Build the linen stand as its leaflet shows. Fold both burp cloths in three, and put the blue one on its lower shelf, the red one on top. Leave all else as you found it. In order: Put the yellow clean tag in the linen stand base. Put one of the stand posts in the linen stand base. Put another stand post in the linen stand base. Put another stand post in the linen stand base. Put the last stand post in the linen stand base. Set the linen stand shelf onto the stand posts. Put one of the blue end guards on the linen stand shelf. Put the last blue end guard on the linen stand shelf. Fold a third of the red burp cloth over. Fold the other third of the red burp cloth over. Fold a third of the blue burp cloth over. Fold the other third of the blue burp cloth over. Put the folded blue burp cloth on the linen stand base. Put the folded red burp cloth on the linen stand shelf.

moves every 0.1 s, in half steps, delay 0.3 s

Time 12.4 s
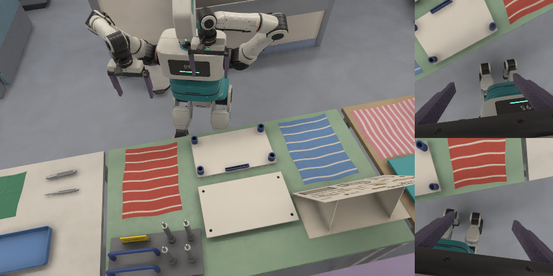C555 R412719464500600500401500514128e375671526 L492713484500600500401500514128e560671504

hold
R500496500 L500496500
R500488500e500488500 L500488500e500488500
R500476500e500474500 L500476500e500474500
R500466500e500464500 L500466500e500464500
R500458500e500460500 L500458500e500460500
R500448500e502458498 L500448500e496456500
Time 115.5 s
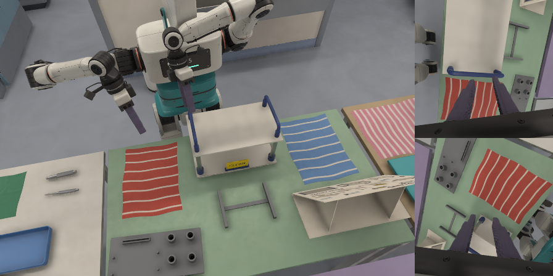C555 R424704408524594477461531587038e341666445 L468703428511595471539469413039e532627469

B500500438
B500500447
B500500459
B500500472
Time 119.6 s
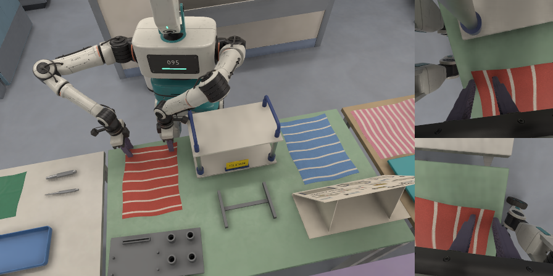C555 R392787436510600501488500599038e327689471 L441787442497600499513500401033e497671422

R499508494500500500490 L501506490500500500490
R499508494500500500490 L503506492500500500490
R499508494500500500491 L503506494502500500491
R499508494500500500494 L503508492500500500491
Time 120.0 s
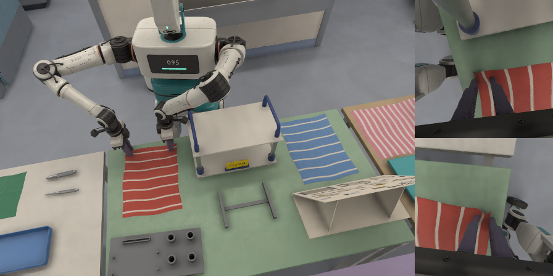C555 R393787434510599501488500599018e328689470 L441787441497600499513499401019e497671422

L503508494500500500495
L502508496500500500495
hold
hold
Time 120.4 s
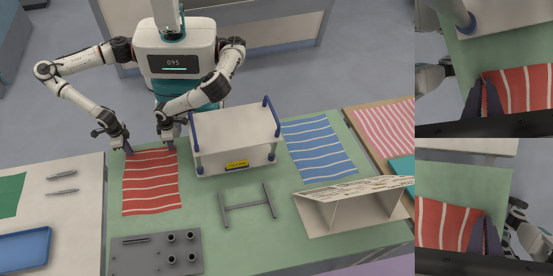C555 R393787433510600501488501599005e328689470 L441787440496600499513500401003e498671422

R497486490502500500500 L505484489502500498500
R499462476504500500500 L507460477
R501442460504500500495 L507442463504500500500
R503434448504500500500e513468477 L510438451
R504444434504500500500e523468463 L510446435504500500500
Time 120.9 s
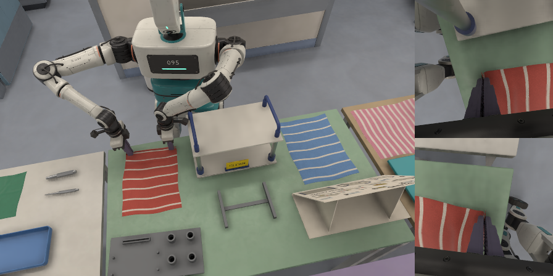C555 R393784432510599502488500599003e328688469 L441784438496600500513500401003e501669422

R508460424504500500500 L509462425506502499500
R508484420504500502500 L512486421506502499500
R506506420504500502500 L512506421504500499500
R506522424504500500500 L511522427504500499500
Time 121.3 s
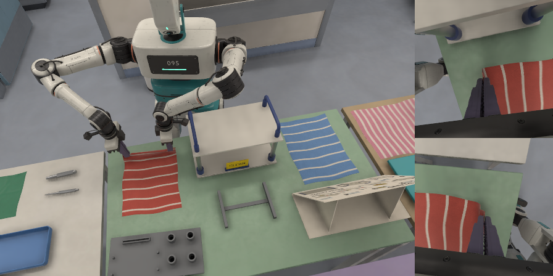C555 R394772419511599505488496599002e333682461 L443771426495600503513503401003e512667421

R504534434 L508534435
R503542448502500502500 L506542448502500500500
R501544462 L507546463
R502544472 L505544472
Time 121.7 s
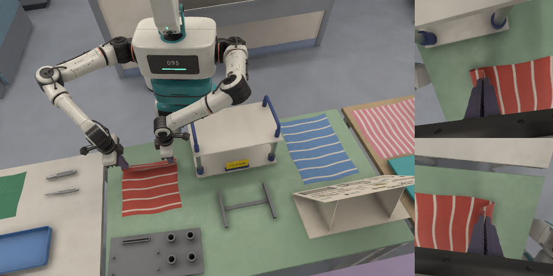C555 R396773403510599509488492599002e343684449 L445773409495600507512508401003e515675418

R499538478500500502524 L503538478500500498523
R498524488 L501524488
L502512496
hold
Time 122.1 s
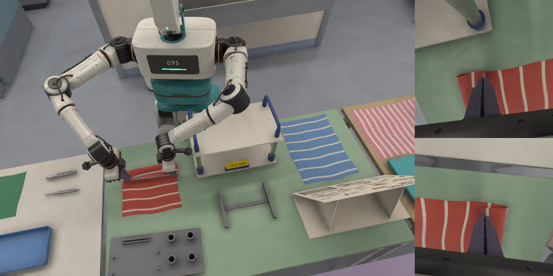C555 R397782395510599510488491599002e349690443 L446782401495600508512509401003e513682417

hold
hold
R500500496 L498500498
R502500480 L502498482
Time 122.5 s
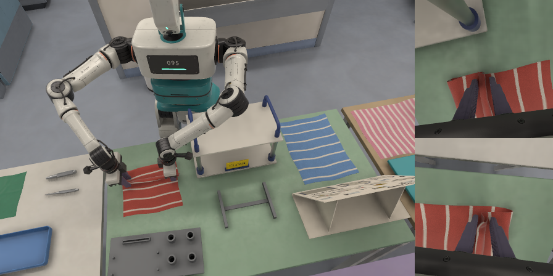C555 R397784394509599510488491599026e349690443 L447784400495600509512509401026e513683417

R505498462e527500479 L504498464
R506498454e533502478 L506498452
R506496448498500500512e535504476 L505496448498500500512
R506488438494500499500 L504488440494500499500
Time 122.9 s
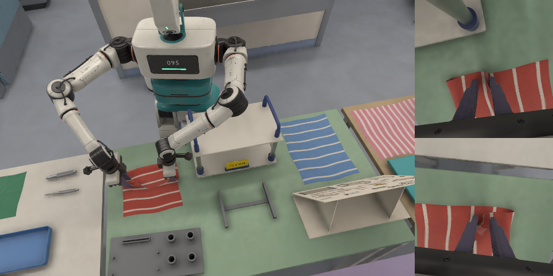C555 R397784391509599510488491599026e352690441 L447784397496600508512509401026e513684417

R507478428490500499500 L505478430490500499500
R510468421486500498500 L506468418486500498500
R511462415482500500500 L507462412482500498500
R508464424482500500500 L506464424484500500500
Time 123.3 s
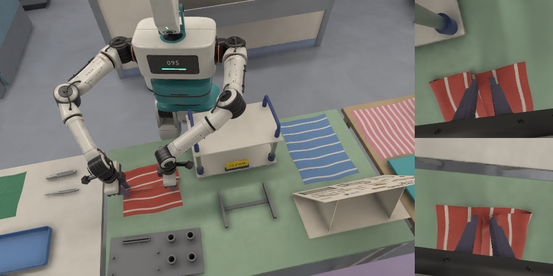C555 R399782378510599508488493599026e360691435 L448782385496600506512506401027e510686417

R505474444486500498500 L503472444488500499500
R502486470 L502486468492500499500
R501496490
hold
